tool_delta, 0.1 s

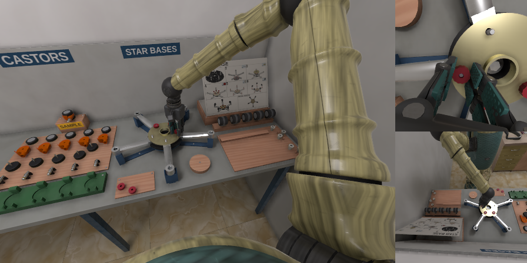R -105 532 613, 0 100 0, -91 0 41, 26. Base. Head -24 42. Camera 625, 0 66 75, 100 0 0

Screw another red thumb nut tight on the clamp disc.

R501500500500500553491 B500500500 E501500
